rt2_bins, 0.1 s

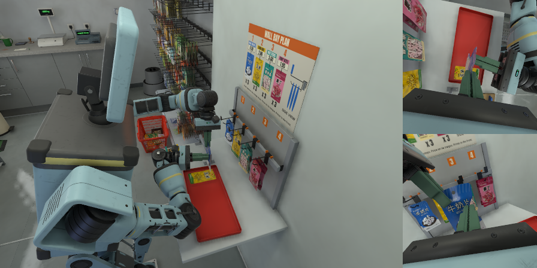R 438 61 1013, 97 -26 1, -26 -96 -9, 1. L 457 101 1050, -10 -34 -94, -99 13 5, 2. Base. Camera 207 -622 1674, 24 77 -59, 96 -29 0

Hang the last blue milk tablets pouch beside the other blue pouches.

0 128 128 128 128 128 128 255 128 128 128 128 128 128 255 128 128 128
